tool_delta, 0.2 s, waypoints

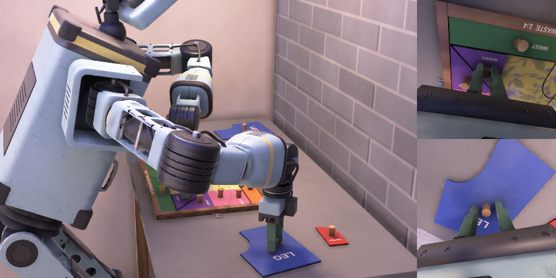R 149 674 1227, 0 100 0, 39 0 92, 34. L -67 664 1483, -1 100 0, -15 0 99, 14. Base. Camera 696, 0 33 95, 100 0 0

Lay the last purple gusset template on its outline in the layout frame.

R500500499500500500500 L500498500500500500486 B500500500
